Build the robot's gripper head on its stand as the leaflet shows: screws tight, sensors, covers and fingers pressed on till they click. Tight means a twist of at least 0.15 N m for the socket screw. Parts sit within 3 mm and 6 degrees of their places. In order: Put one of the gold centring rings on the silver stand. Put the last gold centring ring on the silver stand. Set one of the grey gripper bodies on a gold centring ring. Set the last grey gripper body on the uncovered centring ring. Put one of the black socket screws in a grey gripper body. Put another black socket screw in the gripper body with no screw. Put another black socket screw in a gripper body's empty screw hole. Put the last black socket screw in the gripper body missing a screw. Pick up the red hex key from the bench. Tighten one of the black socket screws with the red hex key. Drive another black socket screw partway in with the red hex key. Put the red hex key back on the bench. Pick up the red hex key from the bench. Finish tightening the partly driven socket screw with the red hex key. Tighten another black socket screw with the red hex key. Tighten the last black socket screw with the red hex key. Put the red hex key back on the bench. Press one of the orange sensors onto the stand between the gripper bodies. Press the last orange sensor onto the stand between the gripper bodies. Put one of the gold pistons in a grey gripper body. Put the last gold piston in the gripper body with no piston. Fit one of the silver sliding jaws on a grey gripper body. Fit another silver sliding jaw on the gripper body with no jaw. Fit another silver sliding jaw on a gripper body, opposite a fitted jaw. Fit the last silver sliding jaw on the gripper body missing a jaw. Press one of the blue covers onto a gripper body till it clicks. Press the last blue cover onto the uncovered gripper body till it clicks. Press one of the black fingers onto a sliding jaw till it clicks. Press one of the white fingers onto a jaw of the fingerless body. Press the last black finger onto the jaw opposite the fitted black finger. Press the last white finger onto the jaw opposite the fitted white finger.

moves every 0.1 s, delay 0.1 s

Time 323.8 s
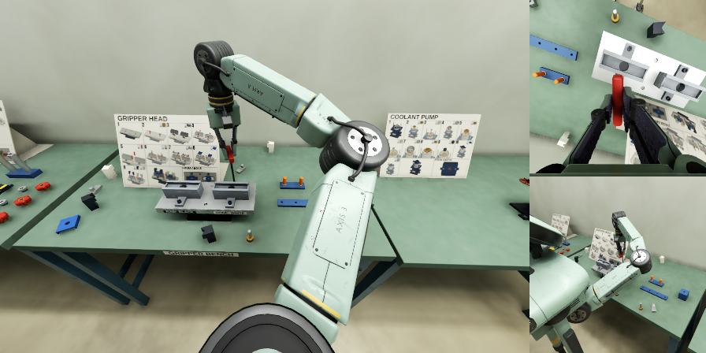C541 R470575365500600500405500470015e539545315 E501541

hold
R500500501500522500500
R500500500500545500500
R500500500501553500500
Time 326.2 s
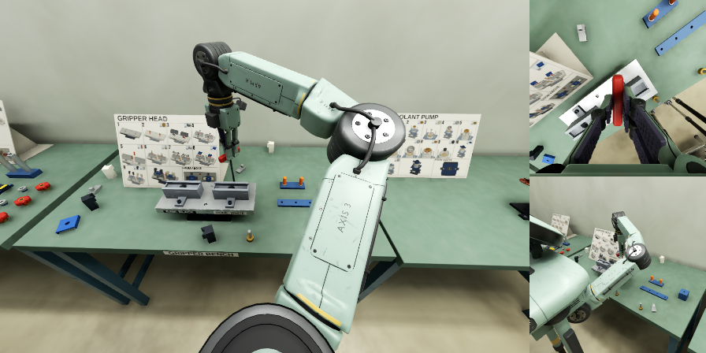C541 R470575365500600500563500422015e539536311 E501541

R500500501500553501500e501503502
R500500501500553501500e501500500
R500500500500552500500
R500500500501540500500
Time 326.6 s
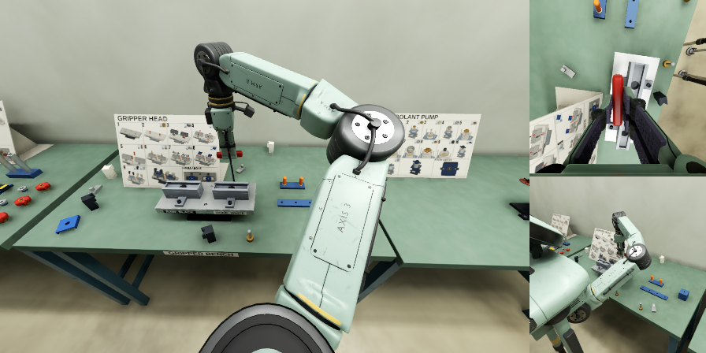C541 R470575365500600500490500401015e539535310 E501541

R500499500501524500500
R500496501500513500500
R500494501500500500500
R500494500501477500500
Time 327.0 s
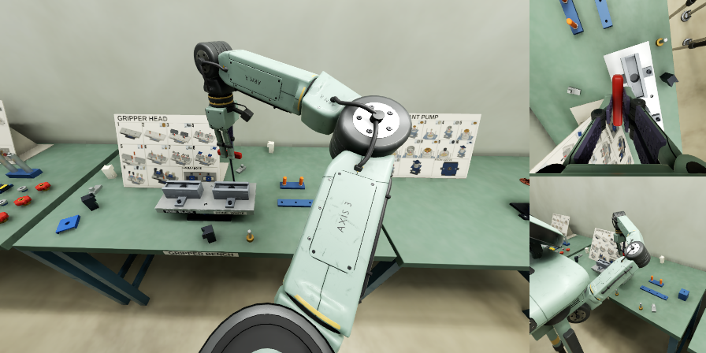C541 R470574365500600500469500405015e538532309 E501541

R500498499501457500500e503515508
R500500499500448500500
R500501500499445500500
R499500500500444500500e499510506
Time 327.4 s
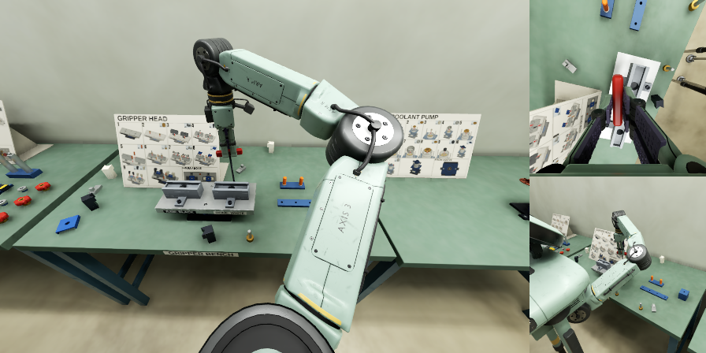C541 R470573365500600500540500408015e539539312 E501541

R499500500500445500500
R500499499500446499500
R501500500500444499500
R500500500500445500500
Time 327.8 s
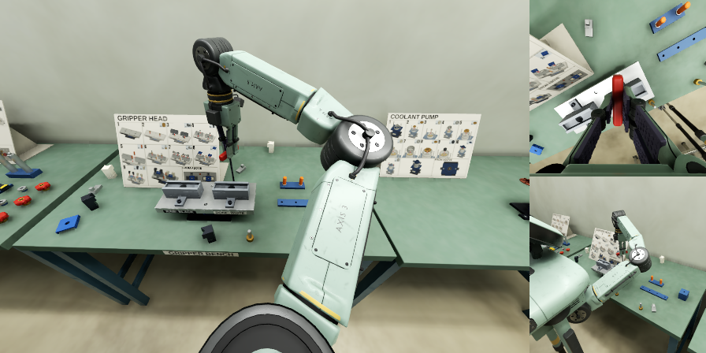C541 R470573365500600500594500466015e538543315 E501541

R500500500500444500500e500504502
R500500500500445500500e500499500
R500500499500444500500
R500500499500445500500e501499499
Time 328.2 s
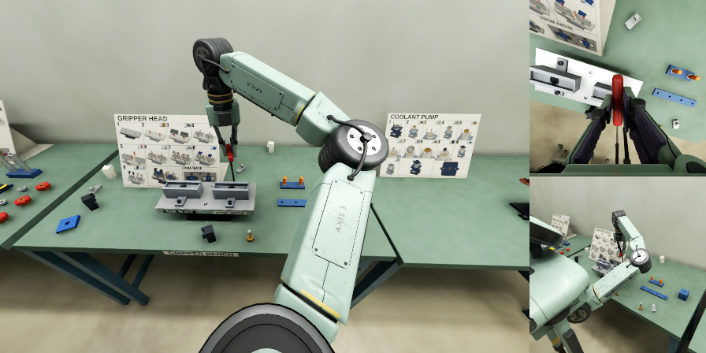C541 R470573365500600500593500536015e538544315 E501541

R501500500500445500500
R501499500500446500500e500495498
R500500500500445500500
R500499500500445500500e499501501
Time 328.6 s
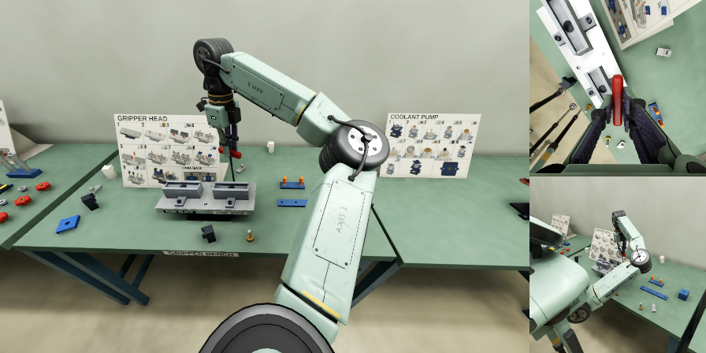C541 R470573365500600500527500596015e539544315 E501541

R500500500500445500500e499497499
R500500500500444499500
R500499500500444500500e499500501
R500500501500446500500e500498500
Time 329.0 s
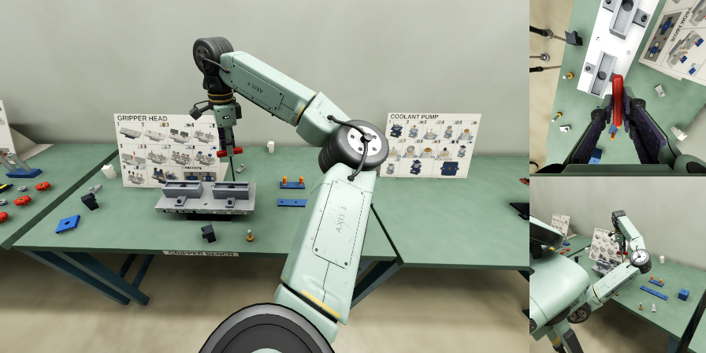C541 R470573365500600500457500590015e539544315 E501541

R500500501500444500500e500499500
R500500500500445500500e500497499
R500500500500444500500
R500499500500445500500e499500500
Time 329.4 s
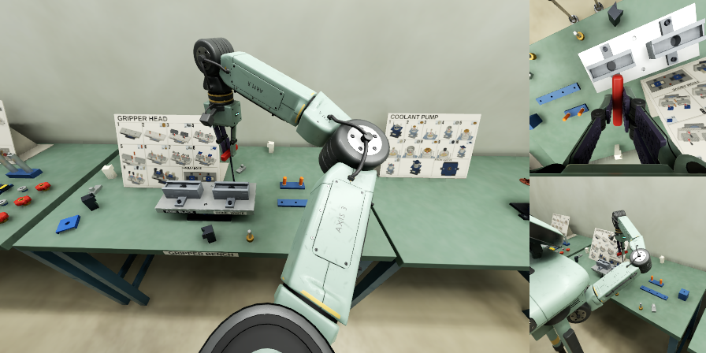C541 R470573365500600500404500529015e539544315 E501541

R499500500500449499500e499497499
R500501500500467499500
R500503500500488500500
R500504500
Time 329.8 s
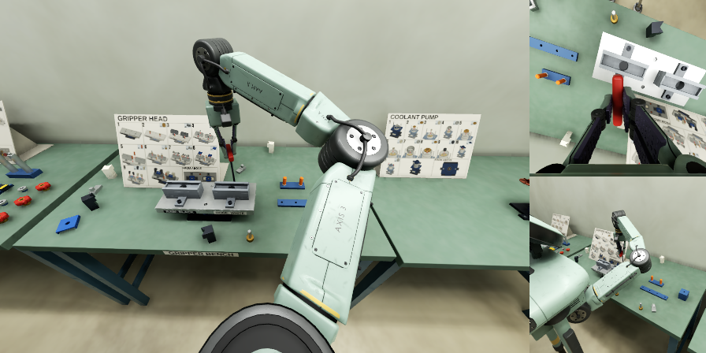C541 R470574365500600500404500471015e538544315 E501541

R500505500
hold
hold
hold
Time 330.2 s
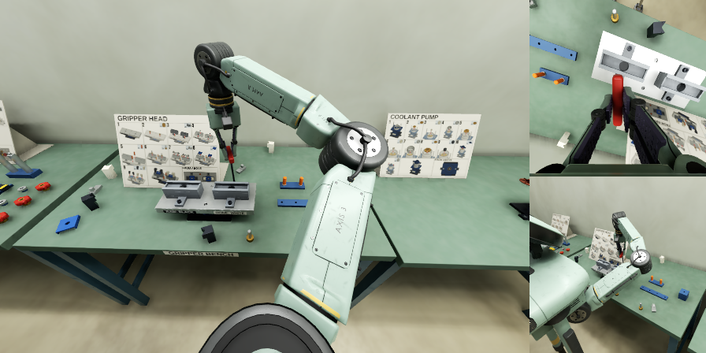C541 R470575365500600500404500471015e539545315 E501541

R500500500500521500500
R500500500500542500500
R500500500500551500500
R500500500500551500500e501484491
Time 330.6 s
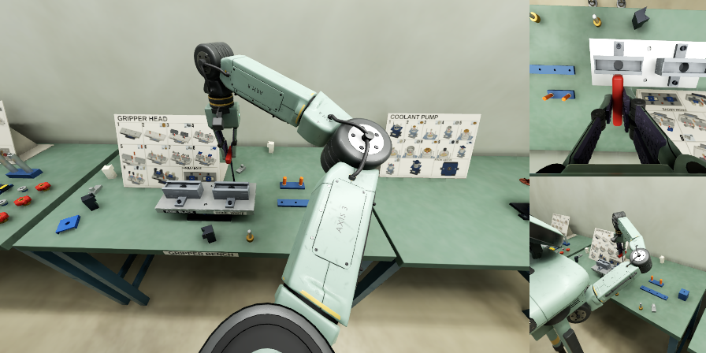C541 R470575365500600500401500511015e539543315 E501541

R500500500500550500500
R500500499500552500500
R500500499500552500500e501493495
R500500499500551500500e500498499
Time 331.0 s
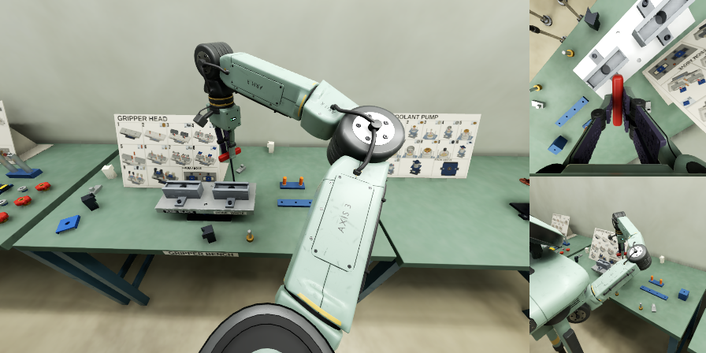C541 R470575365500600500435500576015e539537311 E501541

R500500500500551500500e500498499
R500500500500552500500e500501501
R500500500500551500500e500501500
R500500500500551500500e500503501
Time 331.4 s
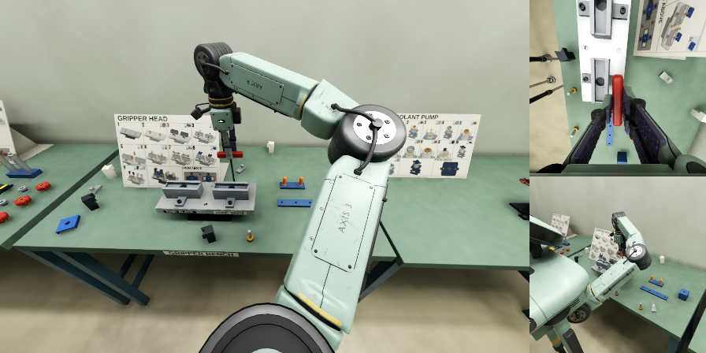C541 R470575365500600500516500599015e539536311 E501541

R500500500500551500500
R500500500500551500500e500501501
R500500500500551500500
R500500500500551500500e500501501
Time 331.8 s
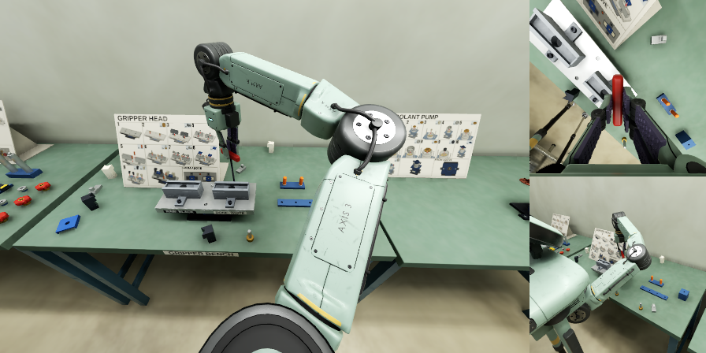C541 R470575365500600500573500568015e539536311 E501541

R500500500500552500500e501502501
R499500500500551500500e500499499
R499500500500552500500e500501500
R499500500500551500500
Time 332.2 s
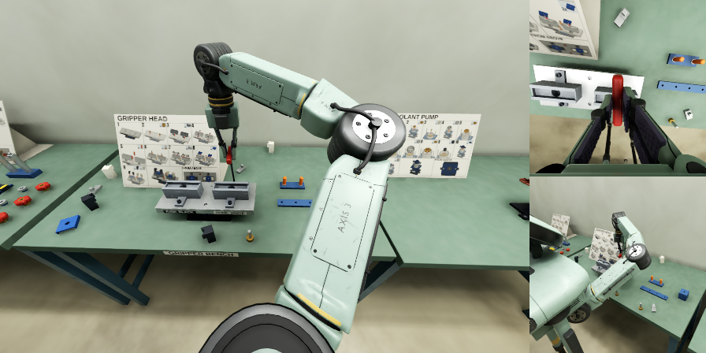C541 R470575365500600500600500498015e539536311 E501541

R500500500500551501500e501501500
R500500500500552501500e502502500
R500500500500552501500e501505503
R499500500500549500500e500501501
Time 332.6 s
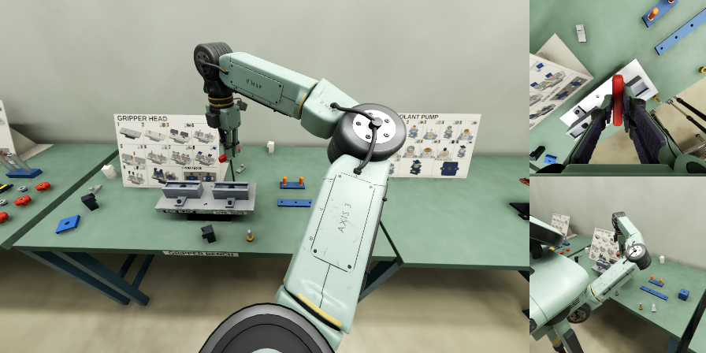C541 R470575365500600500570500429015e539536310 E501541

R499500500500545500500e500497498
R500500500500539501500e501503501
R500500501500532501500
R500500501500526500500e500499499
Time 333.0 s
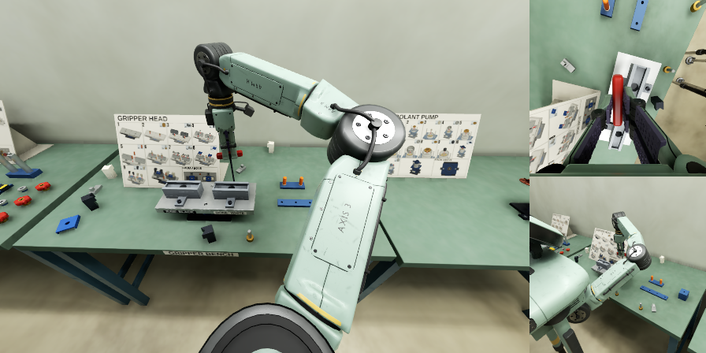C541 R470575365500600500511500401015e539536311 E501541

R500500500500516500500
hold
hold
R500500500500493500500
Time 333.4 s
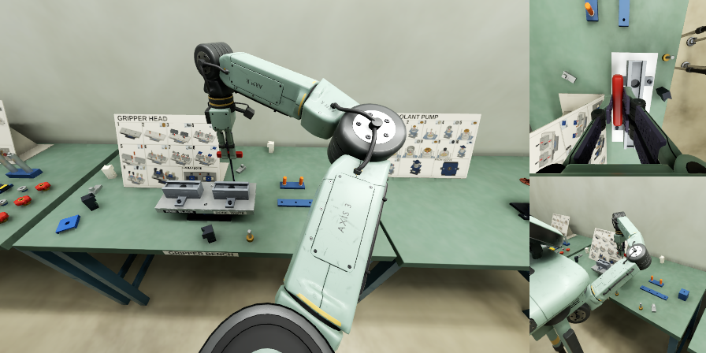C541 R470575365500600500498500400015e539536311 E501541

R499500500500486500500
R499499500500489500500
R500498500
R500495500
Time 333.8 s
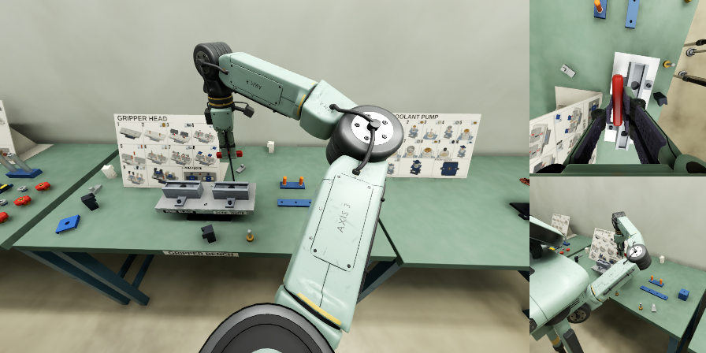C541 R470575365500600500511500401015e539537311 E501541

R501492500
R504493501
R510495501
R521497502500501500500
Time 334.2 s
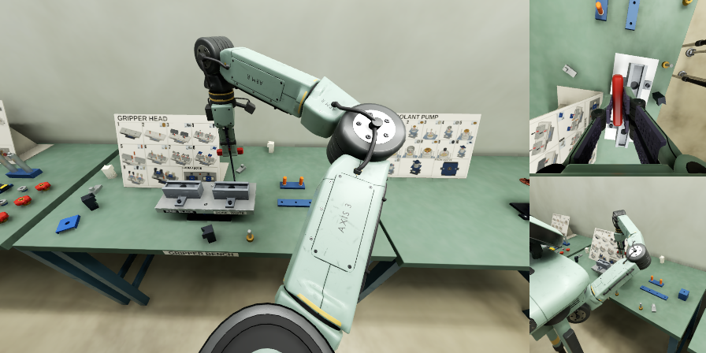C541 R471573365500600500511500401015e539536311 E501541

R533499503
R542502504500501500500
R549504505500502500500
R552505506e527510484
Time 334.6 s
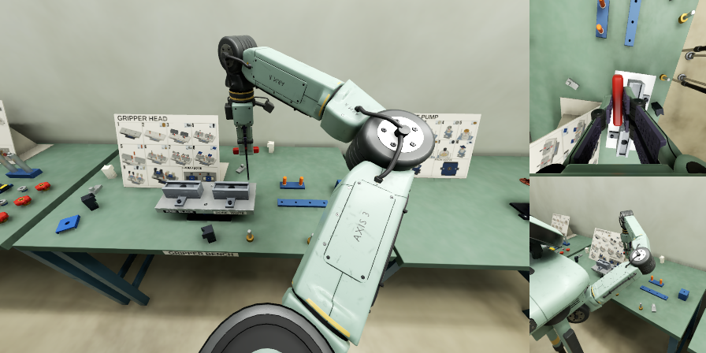C541 R486573367500600500509500400015e546536306 E501541

R551505505500501500500e524510486
R550505505500502499500e522508485
R552505505500502499500
R552505505
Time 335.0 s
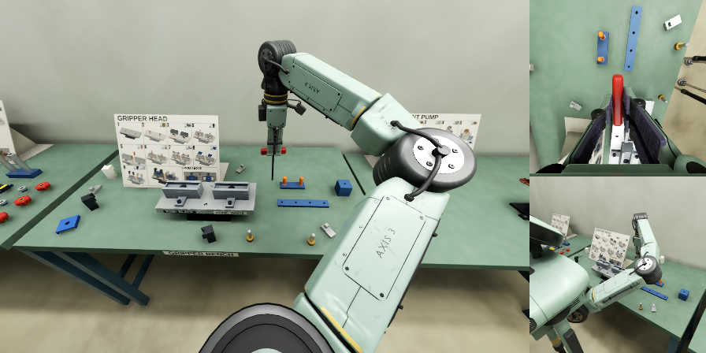C541 R511575369500600500507500400015e559541297 E501541

R551505505500501500500
R550505505500502500500
R550505505500502499500
R551505505500502499500
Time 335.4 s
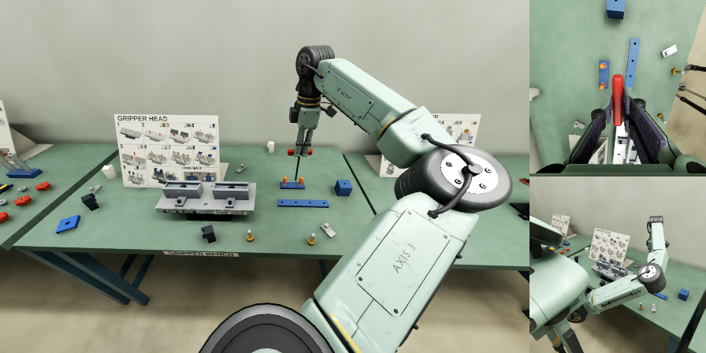C541 R531577371499600500505500400015e565544293 E501541

R552505506
R550505506500501500500
R550505505500502499500
R552505505
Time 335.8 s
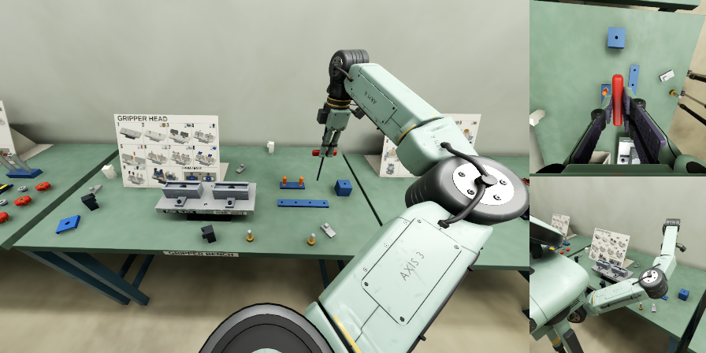C541 R556580373500600499502499400015e569546289 E501541

R550505505501502499500
R544504505
R538504504
R527502503
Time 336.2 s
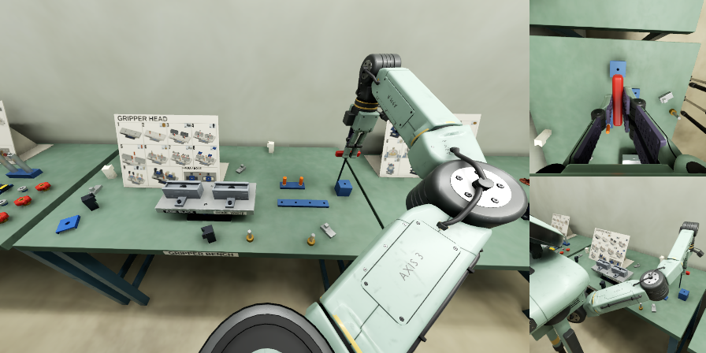C541 R573582375500600500500500400015e569548289 E501541

R515501502500501500500
R506500502
hold
hold
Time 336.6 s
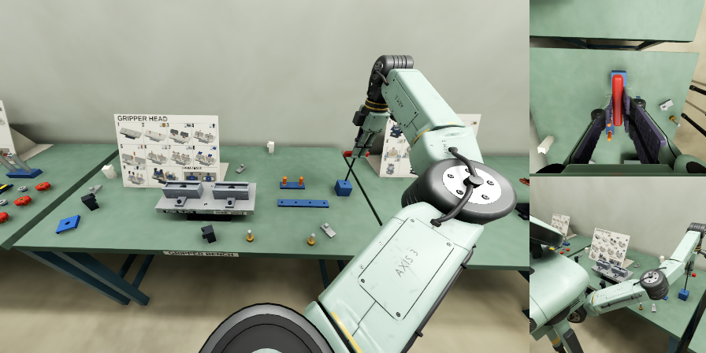C541 R580582376499600500499500400015e568548290 E501541

hold
R500502499
R500504498
R500505498
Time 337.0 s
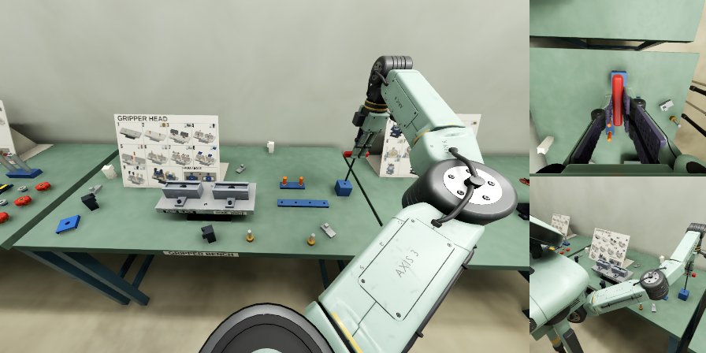C541 R580583375500600500499500400015e569549290 E501541

R500505499
R500508499
R500510499
hold
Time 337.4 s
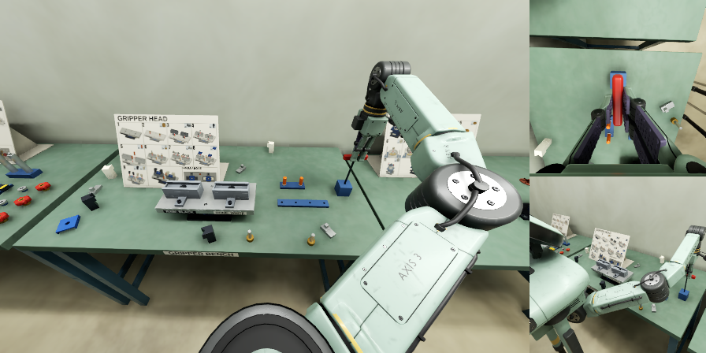C541 R579585375500600500499500400015e570550289 E501541

R500506500500500500500
hold
hold
R501502500
R501499500
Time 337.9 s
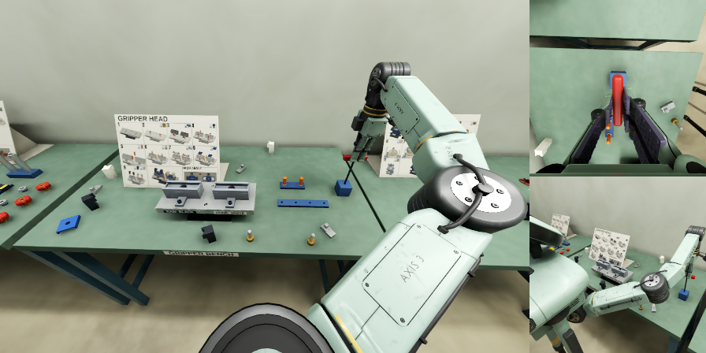C541 R579585375500600501499501400015e571550288 E501541

hold
R500501500
R500503500
R500504500
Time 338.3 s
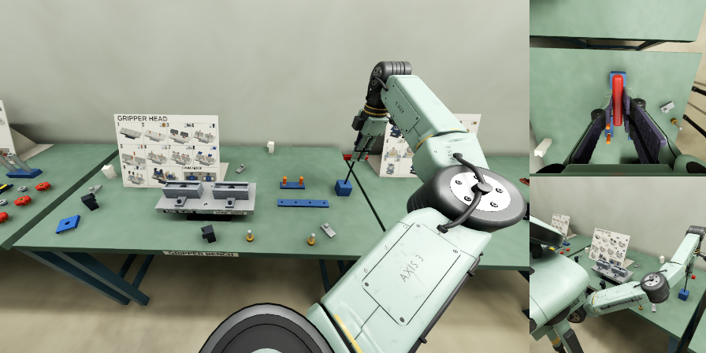C541 R580585375500600500499500400015e570550288 E501541

R500503500
hold
hold
R500509500
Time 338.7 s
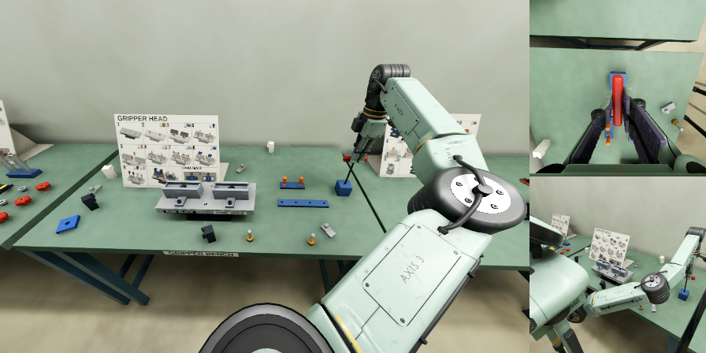C541 R580587375500600500499500400015e571550288 E501541

R500518500
R500523500e507515497
R500521500
R500515500
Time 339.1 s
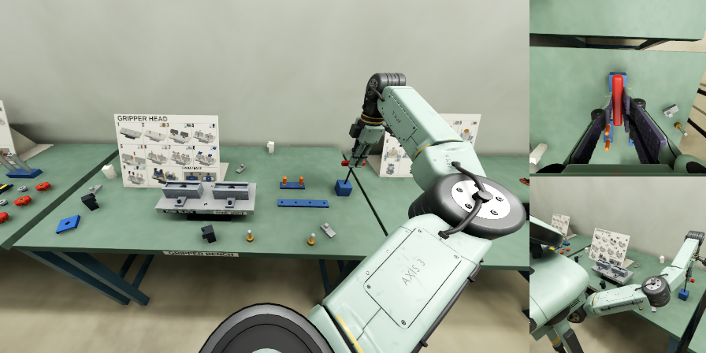C541 R579593375500600500499500400015e573554287 E501541

R500509500
R500504500
hold
hold
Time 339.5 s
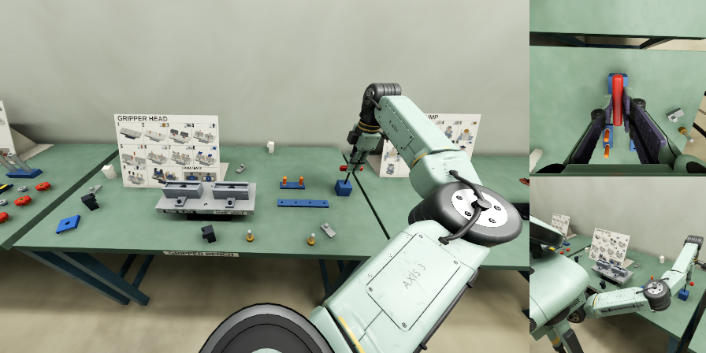C541 R580598375500600500499500400015e574557287 E501541

hold
R500500500500500500515
hold
hold
hold
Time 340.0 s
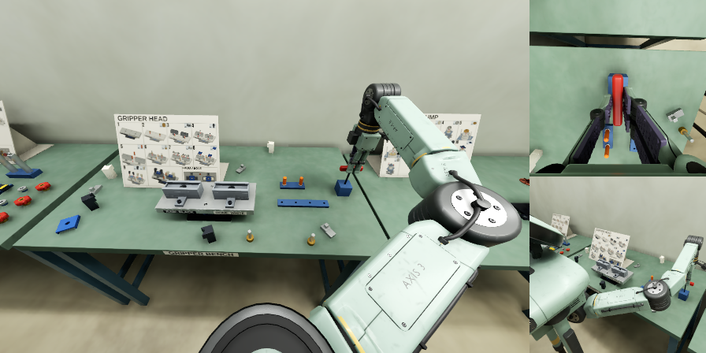C541 R580598375500600500499500400020e574557287 E501541

hold
hold
hold
hold
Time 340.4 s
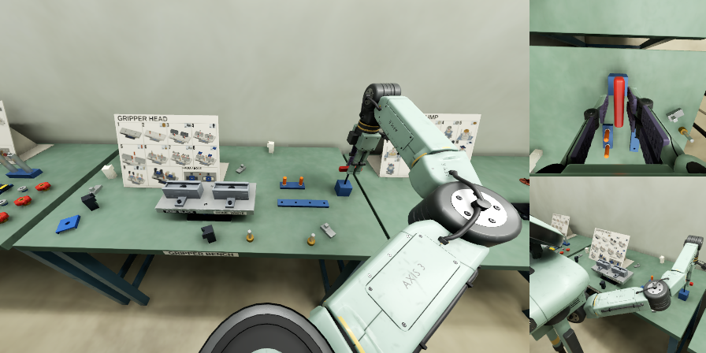C541 R580598375500600500499500400030e574557287 E501541

R500495500
R499489500500499500497
R493483501500498500500
R487481503500496500500
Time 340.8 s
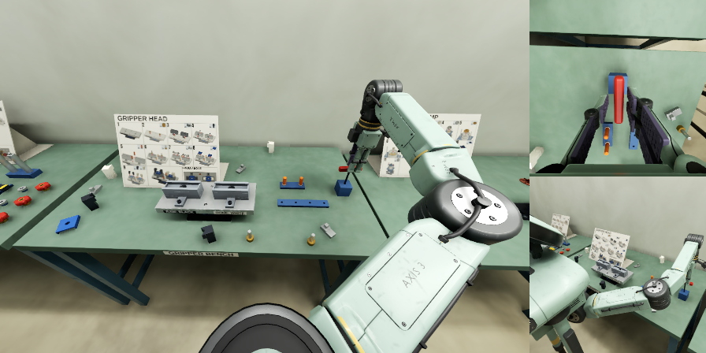C541 R579595375500600500500500400028e573556287 E501541

R476485505500492500500
R467493507500488500500
R460501509500486500500
R458509509500486500500
